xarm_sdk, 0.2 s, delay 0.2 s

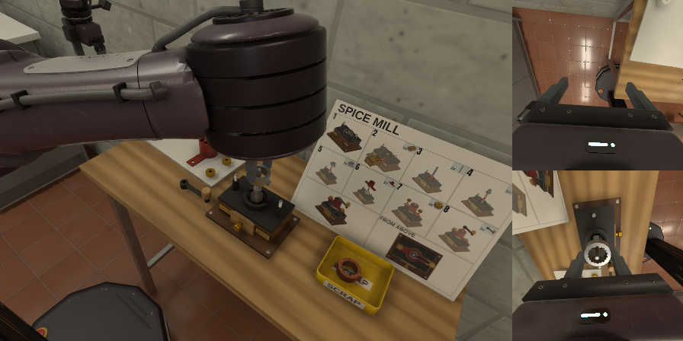R 449 -343 173, 0 0 -100, -100 2 0, 49. L 456 270 214, 0 0 -100, 0 -100 0, 110. Base. Camera 41 -599 625, 61 39 -69, 59 -80 7
right.set_servo_cartesian([449.3, -342.6, 172.5, -179.9, 0.0, -91.0])
right.set_gripper_position(380)
left.set_servo_cartesian([456.2, 269.9, 213.7, -180.0, 0.1, 0.0])
left.set_gripper_position(850)
base.move(0.0, 0.0, 0.0)

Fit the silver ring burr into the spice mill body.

right.set_servo_cartesian([449.4, -342.2, 116.8, -179.7, -0.1, -91.0])
right.set_gripper_position(304)
left.set_servo_cartesian([456.5, 270.6, 213.2, -180.1, 0.1, 0.0])
base.move(-0.1, 0.0, 0.0)
